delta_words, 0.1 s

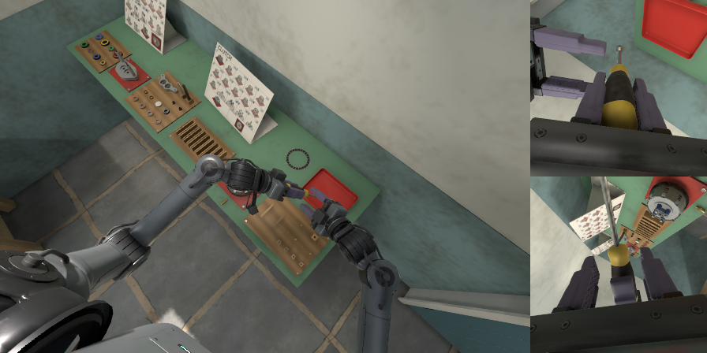R 141 719 229, -40 52 75, -45 60 -66, 52. L 99 713 255, 79 61 2, -41 51 75, 32. Base. Head 31 67. Camera 1837, 0 92 39, 100 0 0

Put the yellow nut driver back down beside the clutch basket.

R left 8 down 10 away 15 tipaway 0 L right 0 tipaway 0 close 32 B500500500 E499500
